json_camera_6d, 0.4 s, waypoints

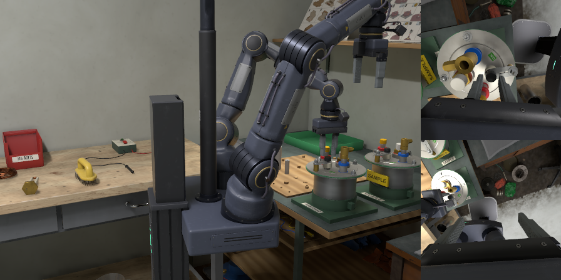R 456 -171 1312, 1 97 24, 20 24 -95, 110. L 417 43 1598, 1 97 24, -98 5 -18, 31. Base. Camera 655, -1 -97 -25
{"right": {"position": [0.456, -0.171, 1.312], "rotation": [0.980, -0.054, 0.190, 0.197, 0.239, -0.951], "gripper": 0.110}, "left": {"position": [0.417, 0.043, 1.598], "rotation": [0.191, 0.234, -0.953, -0.982, 0.054, -0.184], "gripper": 0.031}, "base": [0.000, 0.000, 0.000]}

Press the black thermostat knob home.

{"right": {"position": [0.457, -0.170, 1.312], "rotation": [0.980, -0.055, 0.190, 0.197, 0.238, -0.951], "gripper": 0.110}, "left": {"position": [0.417, 0.051, 1.600], "rotation": [0.192, 0.238, -0.952, -0.981, 0.052, -0.185], "gripper": 0.031}, "base": [0.000, 0.001, 0.000]}
